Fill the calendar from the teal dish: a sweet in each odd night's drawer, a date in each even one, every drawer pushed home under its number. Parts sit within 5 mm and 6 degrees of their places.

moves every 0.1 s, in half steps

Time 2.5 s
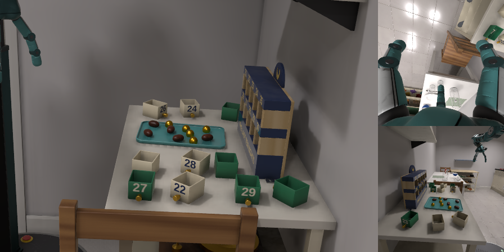C520 R411564495500600500598500478148t500416653i573542653m427542653e409508554

hold
R506514506500490500500t500506500i495497500m505497500
R513536517501476503500t500512500i490494500m510494500
R524562534503462503500t500511500i490494500m510494500
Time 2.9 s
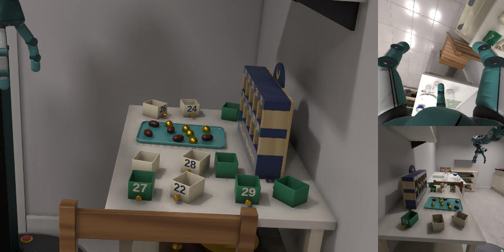C520 R413569497499600501599501489133t500425653i565537653m435537653e410514556

R531574551501450503500t500508500i491495500m509495500
R533580570501446503500t500506500i491495500m509495500
R533578589499444502500t500505500i491495500m509495500
R532570599498448499500t500506500i491495500m509495500
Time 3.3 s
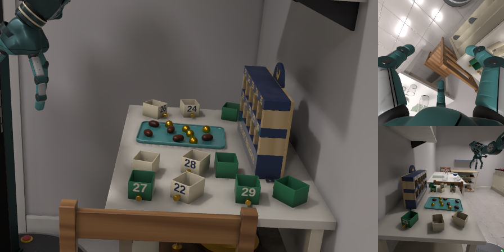C520 R420585512497600500596502527111t500433653i554531653m446531653e412541572

R530564610501452498500t500507500i491495500m509495500
R532556612501456498500t500508500i490494500m510494500
R533554615501458498500t500508500i490494500m510494500
R530550616501460498500t500508500i490494500m510494500
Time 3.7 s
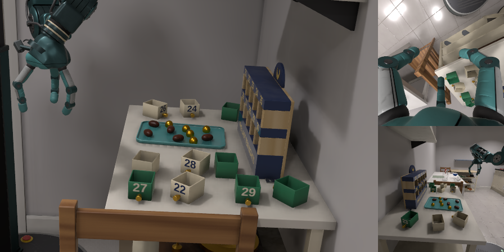C520 R426597535498600500583501555086t500443653i542524653m458524653e409560595

R530548616501462498500t500508500i490494500m510494500
R530548616501462498500t500508500i489494500m511494500
R530548616503462499500t500510500i489494500m511494500
R530550616503462499500t500512500i489494500m511494500
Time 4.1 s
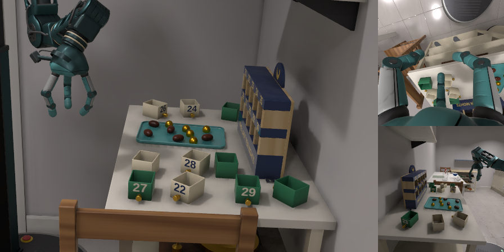C520 R433607559499600500565501576059t500455653i529517653m470517653e402570616

R530550616501462498500t500512500i495497500m505497500
R530546611501464498500t500513499i496498499m504498499
R525540599501468498500t500504499i497498499m503498499
R520532579503474499500t500503499i492495498m508495498
